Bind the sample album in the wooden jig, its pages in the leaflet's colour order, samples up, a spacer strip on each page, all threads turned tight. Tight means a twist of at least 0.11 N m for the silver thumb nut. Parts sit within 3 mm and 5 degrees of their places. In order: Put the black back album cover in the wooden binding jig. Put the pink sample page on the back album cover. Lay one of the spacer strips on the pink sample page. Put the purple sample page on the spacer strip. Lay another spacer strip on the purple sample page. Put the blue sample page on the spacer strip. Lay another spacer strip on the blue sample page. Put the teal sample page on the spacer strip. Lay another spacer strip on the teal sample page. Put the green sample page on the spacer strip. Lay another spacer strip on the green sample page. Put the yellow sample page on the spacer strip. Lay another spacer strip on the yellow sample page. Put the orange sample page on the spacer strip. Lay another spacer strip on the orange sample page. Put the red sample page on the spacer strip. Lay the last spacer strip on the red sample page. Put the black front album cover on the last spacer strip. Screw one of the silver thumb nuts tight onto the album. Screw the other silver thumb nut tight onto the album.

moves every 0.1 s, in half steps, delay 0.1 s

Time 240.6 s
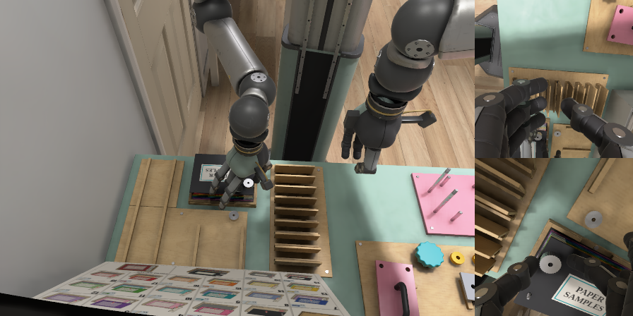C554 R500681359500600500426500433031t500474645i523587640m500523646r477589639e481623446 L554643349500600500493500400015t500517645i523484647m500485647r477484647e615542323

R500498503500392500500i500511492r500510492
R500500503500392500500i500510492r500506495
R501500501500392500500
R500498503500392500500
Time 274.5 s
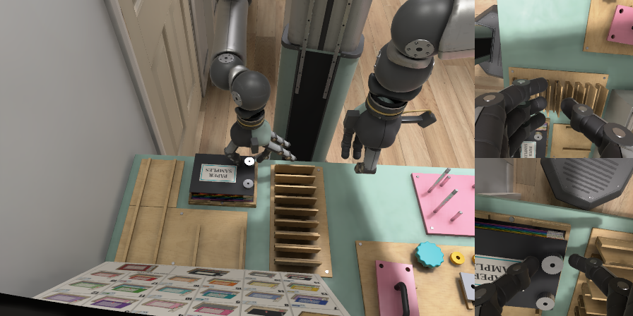C554 R501681376500600499593500537032t500474645i523600632m500524647r477603629e495620461 L554643349500600500493500400015t500517645i523484647m500485647r477484647e615542323

R500500503500390503500
R500498503499390501500
R499498501500390500500
R499500501501394501500e521500481
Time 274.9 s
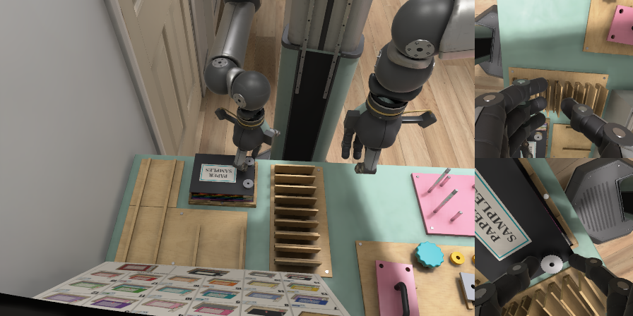C554 R501681376500600499533500594032t500474645i523600632m500524647r477603629e501621457 L554643349500600500493500400015t500517645i523484647m500485647r477484647e615542323

R499500501501408501500e503500494
R499498501500432500500
R499498501500462500500
hold
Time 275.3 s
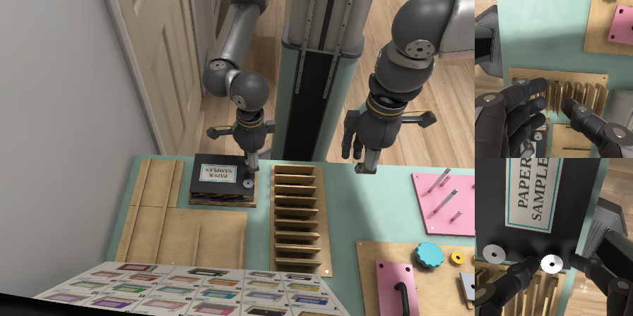C554 R501681376500600500473500596032t500474645i523600632m500524647r477603629e502621456 L554643349500600500493500400015t500517645i523484647m500485647r477484647e615542323

hold
hold
R501498501499506499500t500503500i500503497m500496500
R501498501499512499500t500504500m500495500
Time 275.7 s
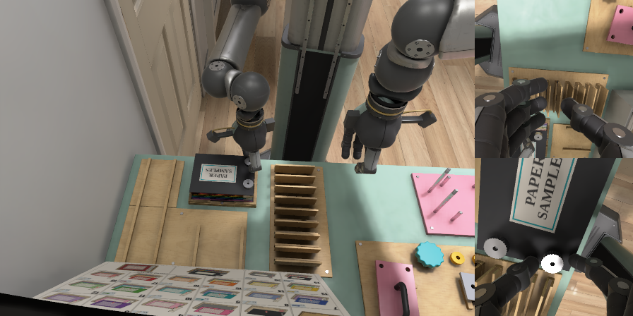C554 R501681376500600500471500596032t500474645i523600632m500524647r477603629e502621456 L554643349500600500493500400015t500517645i523484647m500485647r477484647e615542323

R500498500500512500500t500504500m500495500
R499500501500510500500t500504500m500495500
R500500503500510500500t500504500i500503497m500495500
R500498503500510500500t500504500
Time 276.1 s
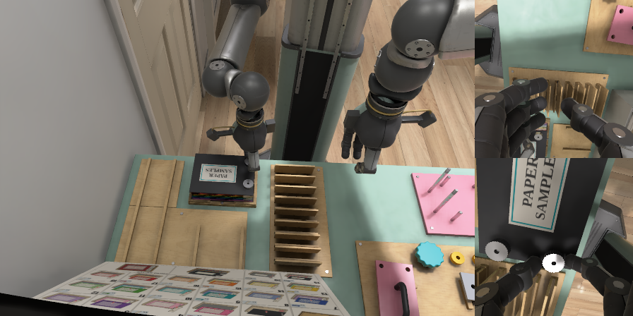C554 R501681376500600500480500598023t500478645i523599632m500519647r477603629e502621457 L554643349500600500493500400015t500517645i523484647m500485647r477484647e615542323

R499498501500512500500t500502499m500495498r500499501
R501500501500522500500t500506498i500500499m500490496r500495504
R501500501500556500500t500509497i500497503m500485494r500494505
R501498501500592500500i500495504r500494505
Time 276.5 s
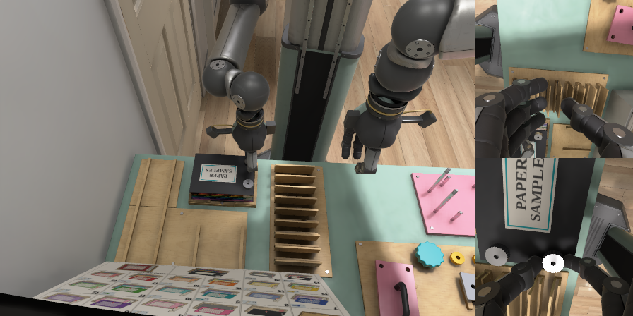C554 R501681376500600500496500600020t500479645i523598634m500517646r477600631e500621458 L554643349500600500493500400015t500517645i523484647m500485647r477484647e615542323

R500498503500606500500t500509497i500495504r500494505
R501498501499608499500i500495504m500486495r500494505
R501498501499608499500i500495503r500493505
R501498501500610500500t500509497r500493504
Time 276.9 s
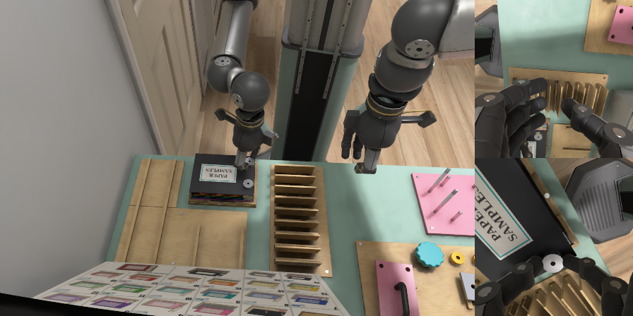C554 R501681376500600500569500572019t500480645i523592638m500517646r477594637e494620462 L554643349500600500493500400015t500517645i523484647m500485647r477484647e615542323

R501498501500608500500i500497502r500493504
R500498500500610500500i500495503r500493504
R500498500499610499500i500494503r500493504
R500498500499610499500i500497502r500493504
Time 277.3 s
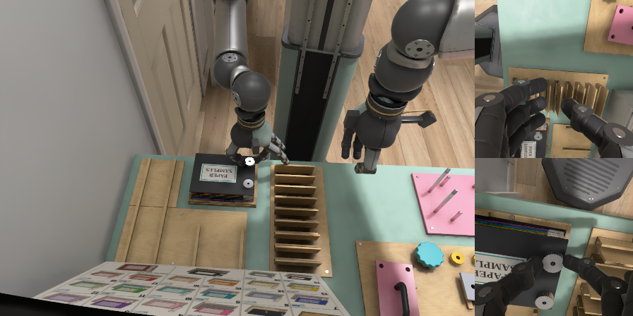C554 R501681376500600500600500497019t500480645i523587641m500517646r477585642e488620464 L554643349500600500493500400015t500517645i523484647m500485647r477484647e615542323

R501500501500608500500i500497501
R500498500500608500500i500497501
R500498500499610499500i500498501
R500500500499610499500i500497501r500499500
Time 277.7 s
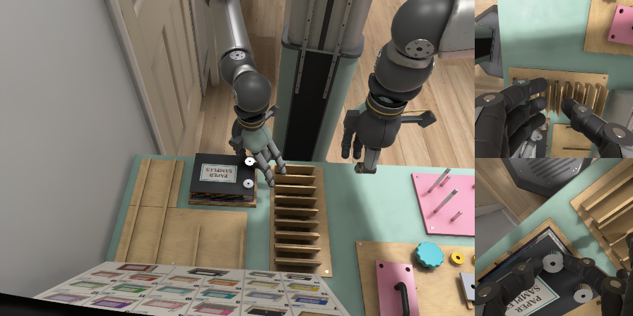C554 R501681375500600500565500424019t500480645i523582643m500516646r477580645e483620464 L554643349500600500493500400015t500517645i523484647m500485647r477484647e615542323

R500498500500608500500t500510497i500496502
R500498500500610500500i500497501r500499500
R500500500499608499500i500497501r500499500
R499500501499608499500
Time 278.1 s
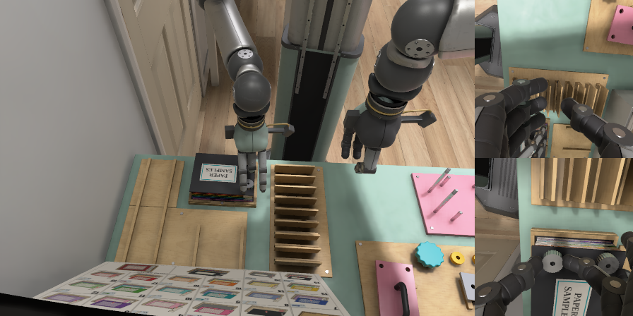C554 R501681375500600500487500401019t500479645i523579645m500516646r477578645e478620462 L554643349500600500493500400015t500517645i523484647m500485647r477484647e615542323

R499498501500608500500
R500498500501610499500
R499500501499610499500
R499500501499608499500
